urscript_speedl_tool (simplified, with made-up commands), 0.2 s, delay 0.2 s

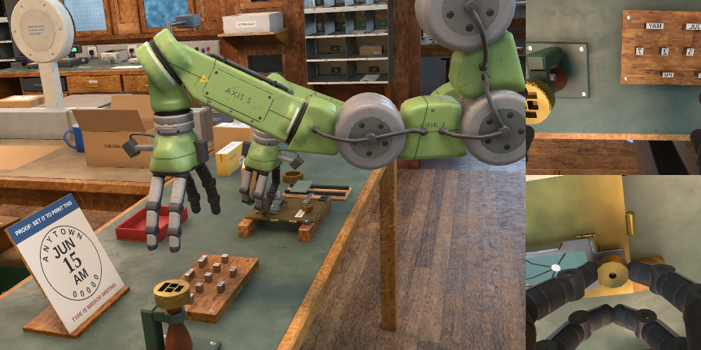R -45 471 1278, -20 98 10, -43 0 -90, 18, tips 19 -17 146, 18 17 146, -18 5 142, -18 -7 142. L -146 350 879, 0 100 0, 33 0 94, 126, tips 18 74 147, 18 -74 147, -18 -74 147, -18 74 147. Base. Camera 535, -2 30 95, 100 7 0

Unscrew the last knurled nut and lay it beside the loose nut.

right: speedl(in_tool([0.008, 0.033, -0.002, -0.49, -0.02, -2.16]), a=5)
right: rq_move(248)
right: set_thumb([0.000, -0.011, 0.006])
right: set_index([0.000, 0.018, 0.010])
right: set_middle([0.000, 0.014, 0.006])
right: set_ring([0.000, -0.011, 0.006])
left: speedl(in_tool([0.000, 0.000, 0.000, 0.00, 0.00, 0.00]), a=5)
left: rq_move(0)
left: set_thumb([0.000, 0.000, 0.000])
left: set_index([0.000, 0.000, 0.000])
left: set_middle([0.000, 0.000, 0.000])
left: set_ring([0.000, 0.000, 0.000])
set_base([0.000, 0.000, 0.00])
